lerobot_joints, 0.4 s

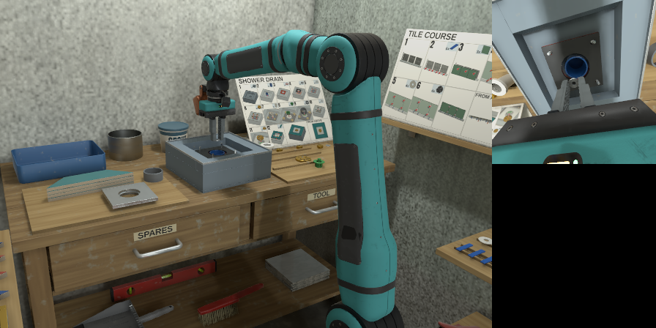R joints -2 8 95 0 77 0, 733 24 120, 0 0 -100, -5 100 0, 18. Camera -466 682 517, 79 -51 -34, -53 -85 3
{"j1.pos": -2.1, "j2.pos": 7.8, "j3.pos": 94.8, "j4.pos": -0.2, "j5.pos": 77.4, "j6.pos": -0.5, "grip.pos": 16}

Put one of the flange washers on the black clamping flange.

{"j1.pos": -6.1, "j2.pos": 10.5, "j3.pos": 92.0, "j4.pos": 0.2, "j5.pos": 77.3, "j6.pos": 3.5, "grip.pos": 14}
